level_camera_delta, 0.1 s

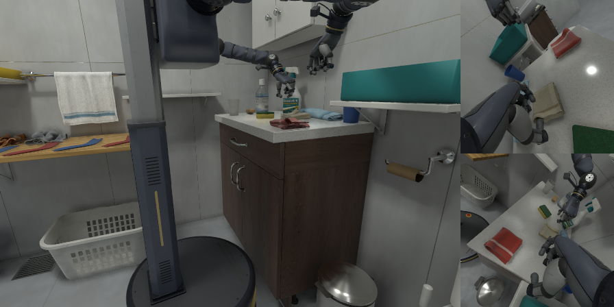R 329 -53 869, 5 99 -14, -32 15 93, 25, tips 16 20 107, 17 75 108, 7 44 74, -10 40 66, -21 39 60. L 279 39 1196, 10 99 5, -48 0 88, 24, tips 17 -20 106, 16 -75 108, 6 -43 74, -10 -40 66, -22 -39 59. Base. Camera 1000, -1 26 97, 100 3 0

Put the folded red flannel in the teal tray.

R471520520500500500500t500500500i500499500m500500500r500500500l500500500 L500500500500500500501t500500501i500500500m500500500r500500500l500500500
